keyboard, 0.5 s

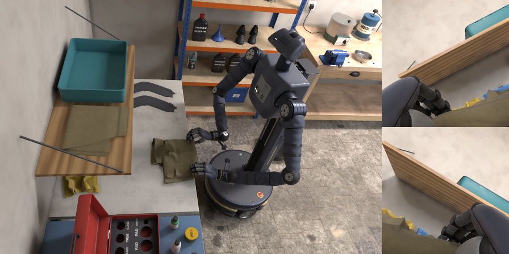R 174 1374 1150, -84 46 -27, -47 -88 -5, 20, tips 15 26 124, 21 61 125, 4 59 126, -12 61 121, -28 62 109. L 194 1375 961, -88 46 15, 47 88 5, 20, tips 15 -26 124, 21 -59 125, 4 -64 125, -12 -62 122, -28 -63 109. Base. Camera 2204, 10 73 68, 99 -13 0

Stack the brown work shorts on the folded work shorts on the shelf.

R> d1 f3 x20 thumb 0 7 0 index 0 -8 0 middle 0 -8 0 ring 0 -8 0 little 0 -8 0 L> d1 f3 x20 thumb 0 -6 0 index 0 8 0 middle 0 6 0 ring 0 9 0 little 0 9 0
